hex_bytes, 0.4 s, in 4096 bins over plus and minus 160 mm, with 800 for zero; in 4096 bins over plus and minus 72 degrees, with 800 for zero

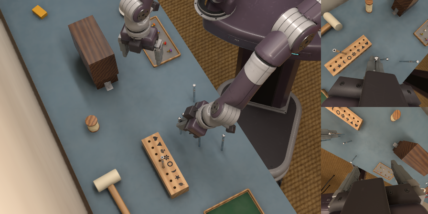R -120 1273 860, 0 100 0, -95 0 31, 94. L -6 1411 698, -51 82 25, 41 -2 91, 5. Camera 1546, -5 88 47, 100 5 0

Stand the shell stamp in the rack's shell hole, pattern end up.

8008008008008008000009B54B28EF88D7FD739FFF
